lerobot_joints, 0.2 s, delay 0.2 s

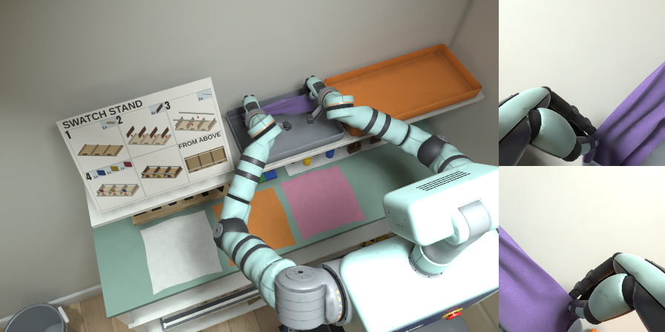R joints 57 21 -40 83 26 -81 78, 644 -62 432, 47 0 -88, 88 0 47, 0, tips 11 33 104, 18 44 105, 3 43 105. L joints 49 25 -29 88 27 -78 67, 644 133 431, 47 0 -88, -88 -1 -47, 0, tips 13 -29 104, 18 -40 105, 4 -40 105. Torso joints 453. Base. Camera -154 376 1449, 51 -15 -85, -34 -94 -4
{"right_j1.pos": 56.6, "right_j2.pos": 21.4, "right_j3.pos": -40.1, "right_j4.pos": 83.2, "right_j5.pos": 25.8, "right_j6.pos": -80.9, "right_j7.pos": 77.9, "right_grip.pos": 0, "right_thumb_x.pos": 11.2, "right_thumb_y.pos": 32.8, "right_thumb_z.pos": 103.8, "right_index_x.pos": 17.5, "right_index_y.pos": 43.8, "right_index_z.pos": 105.3, "right_middle_x.pos": 3.2, "right_middle_y.pos": 43.3, "right_middle_z.pos": 104.7, "left_j1.pos": 48.9, "left_j2.pos": 25.0, "left_j3.pos": -29.4, "left_j4.pos": 88.5, "left_j5.pos": 26.9, "left_j6.pos": -78.4, "left_j7.pos": 66.7, "left_grip.pos": 0, "left_thumb_x.pos": 13.1, "left_thumb_y.pos": -29.4, "left_thumb_z.pos": 103.9, "left_index_x.pos": 18.3, "left_index_y.pos": -39.6, "left_index_z.pos": 104.6, "left_middle_x.pos": 3.8, "left_middle_y.pos": -40.5, "left_middle_z.pos": 105.0, "t1.pos": 453.4, "forward.pos": 0.0, "left.pos": 0.0, "turn_left.pos": 0.0}

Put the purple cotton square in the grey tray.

{"right_j1.pos": 54.0, "right_j2.pos": 20.9, "right_j3.pos": -39.4, "right_j4.pos": 86.1, "right_j5.pos": 28.5, "right_j6.pos": -85.2, "right_j7.pos": 78.1, "right_grip.pos": 0, "right_thumb_x.pos": 13.3, "right_thumb_y.pos": 41.9, "right_thumb_z.pos": 100.8, "right_index_x.pos": 16.9, "right_index_y.pos": 37.1, "right_index_z.pos": 102.7, "right_middle_x.pos": 3.5, "right_middle_y.pos": 39.9, "right_middle_z.pos": 102.9, "left_j1.pos": 46.2, "left_j2.pos": 24.5, "left_j3.pos": -28.9, "left_j4.pos": 91.6, "left_j5.pos": 29.6, "left_j6.pos": -83.2, "left_j7.pos": 67.1, "left_grip.pos": 0, "left_thumb_x.pos": 13.4, "left_thumb_y.pos": -39.1, "left_thumb_z.pos": 100.8, "left_index_x.pos": 16.9, "left_index_y.pos": -34.2, "left_index_z.pos": 102.7, "left_middle_x.pos": 3.9, "left_middle_y.pos": -37.6, "left_middle_z.pos": 103.5, "t1.pos": 453.2, "forward.pos": 0.0, "left.pos": 0.0, "turn_left.pos": 0.0}
